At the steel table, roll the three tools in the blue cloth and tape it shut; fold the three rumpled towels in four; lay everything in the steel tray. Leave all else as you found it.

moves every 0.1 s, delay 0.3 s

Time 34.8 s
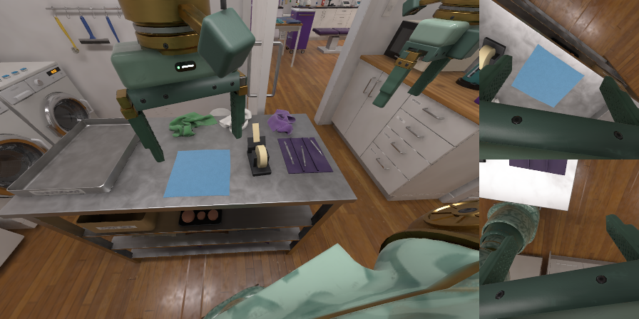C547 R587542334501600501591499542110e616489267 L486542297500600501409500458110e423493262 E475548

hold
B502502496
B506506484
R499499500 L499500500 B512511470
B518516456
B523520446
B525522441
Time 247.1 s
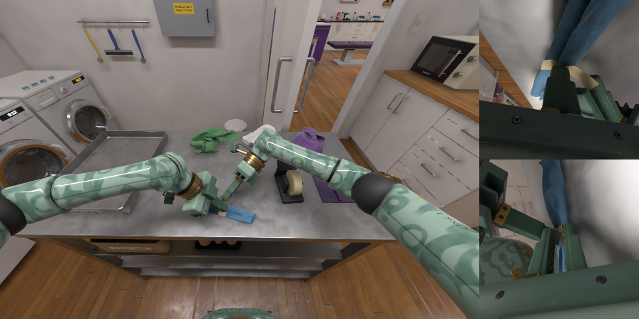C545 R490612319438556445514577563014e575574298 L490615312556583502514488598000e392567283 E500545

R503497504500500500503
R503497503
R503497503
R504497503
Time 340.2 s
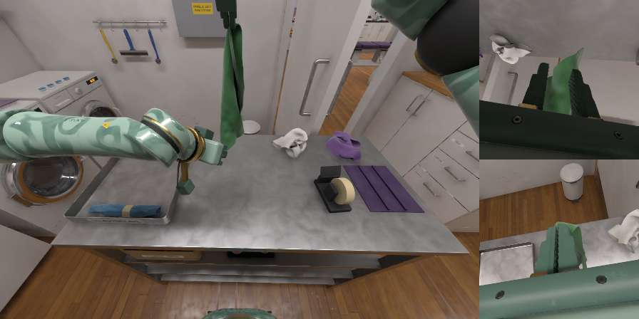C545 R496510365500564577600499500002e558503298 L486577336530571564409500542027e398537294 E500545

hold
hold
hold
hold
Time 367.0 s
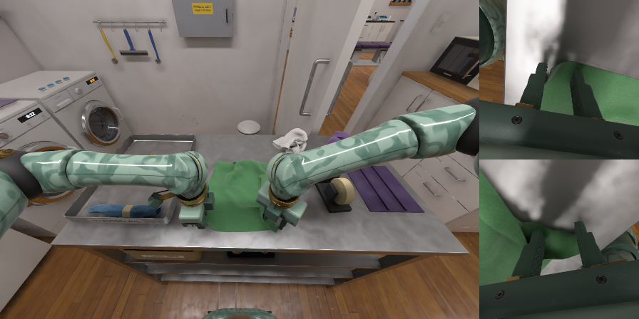C545 R527616303500600500579500439038e593532300 L473615303501600500500500600030e402555294 E500545

R501493500 L499493500
L500498500
hold
hold
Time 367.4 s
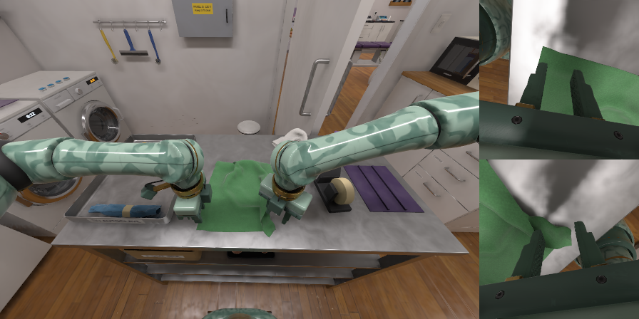C545 R527609304500600500579500439038e595527299 L473608304501600500500500600030e401549295 E500545

R500499502500498500500 L500499501
R501498504501495499500 L500498504
R502498508501492499500 L500498508501500501500
R502497512501488500497 L500497511
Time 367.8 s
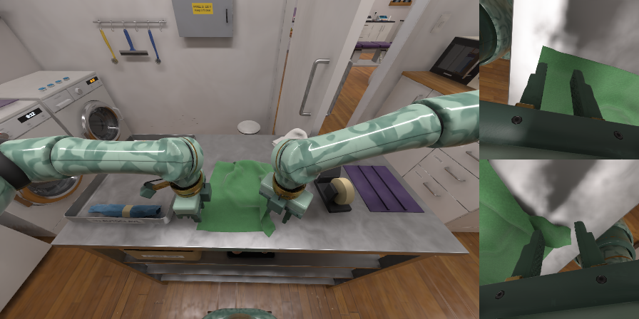C545 R528608304500600500579500439038e595526299 L472607304501600500500500600030e401549295 E500545

R503496514501485500500 L501496514501501500500
R503495516501483499500 L501496516502500500500
R503495516501482499500 L500496516502500500500
R503496517502482500500 L500495517502500500500
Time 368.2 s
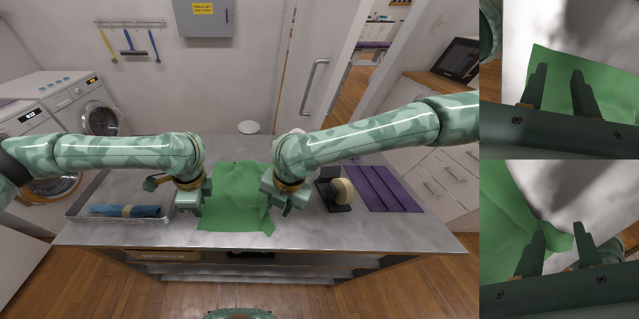C545 R529607308501600501588500452035e595527299 L473606308500600500500500600030e402548295 E500545

R503496517502482500500 L500495517502500500500
R504495517502482499497 L501496517502500500500
R503495517502482499500 L500496517
R503495516501483499500 L500495516502500500500
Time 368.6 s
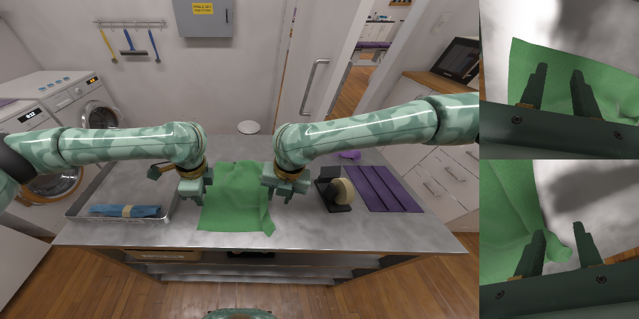C545 R530605316501600503597499477035e597528298 L473604316500600503500497600030e403547296 E500545

R503495517501482500500 L500495516
R503495517502482500497 L500496517502500500500
R504496517502482499500 L501496517502500500500
R503496517502482499500 L501495516502500500497
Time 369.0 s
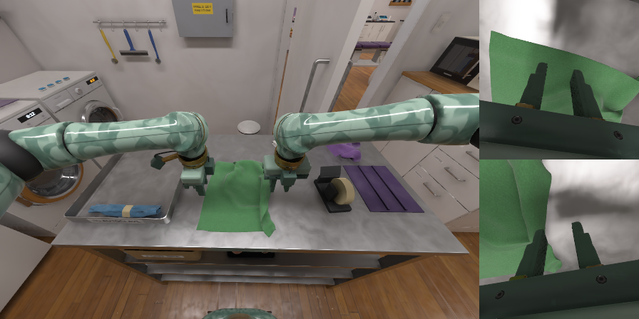C545 R531603324502600505600498505032e597530298 L473603323500600505500495600030e405546297 E500545

R503496516501482499500 L500496516
R502497516501482500500 L501497516501500500500
R501499515501483500500 L502500516
R500501515500483499500 L503502515
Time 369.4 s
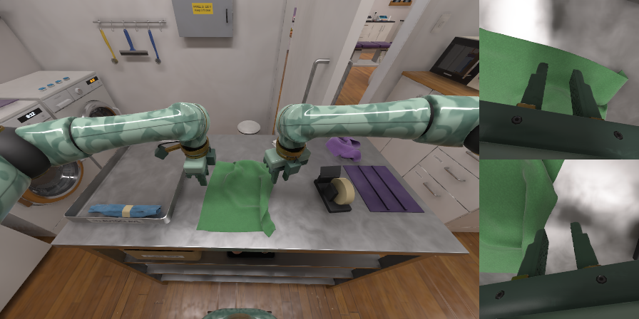C545 R533602331501600508595496533029e598532298 L473601331500600507500493600027e407546298 E500545

R499502515499482499500 L503503515500500500500
R499503515499482499500 L503503515499500500500
R500504515500482499500 L504503515499500500500
R499504514500482500500 L504504515499500500500
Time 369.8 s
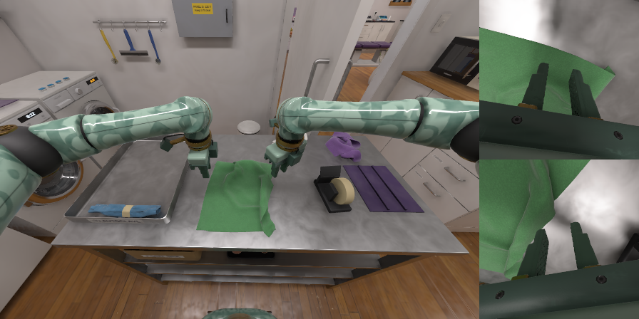C545 R533602338500600507582496557029e597535299 L474601338500600507501493600027e410546300 E500545

R499503514499482500500 L504504515499500500500
R499503514499482499500 L504504515499500500500
R499503515500482499500 L504504515499500500500
R499504515500483499500 L503503515
